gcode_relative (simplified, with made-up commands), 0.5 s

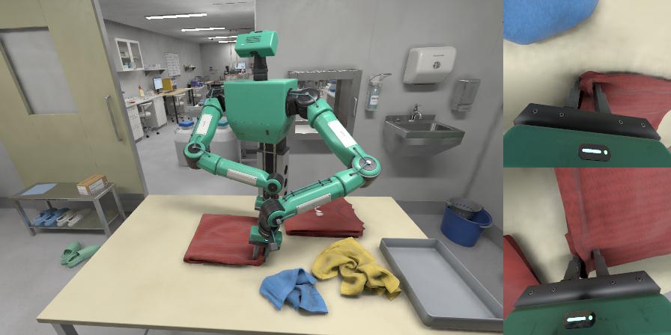R 393 156 18, 10 -22 -97, 37 -90 24, 25. L 581 225 17, 9 -22 -97, 36 -90 24, 25. Base. Camera 1155 501 679, -81 -42 -42, -44 90 -4

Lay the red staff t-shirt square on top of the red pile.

T1 G91 G1 X1.9 Y-5.8 Z0.8 A0.0 B0.1 C0.1 S8.6
T2 G91 G1 X1.8 Y-4.5 Z1.8 A-1.3 B-0.8 C-0.1 S8.7
